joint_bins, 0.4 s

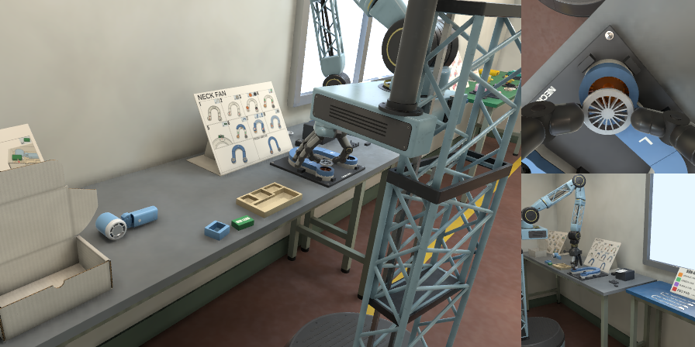R joints 1 52 -15 142 -44 -17 -24, 404 -103 67, 0 0 -100, 55 84 0, 41, tips 0 -33 158, 30 105 170, 0 30 160, -30 106 171. Torso joints 676. Base. Camera -572 961 626, 72 -57 -40, -59 -80 7

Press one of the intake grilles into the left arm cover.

123 137 125 128 135 119 125 65 128 126 129 128 128 128 128 132 129 128 128 128 128 128 128 128
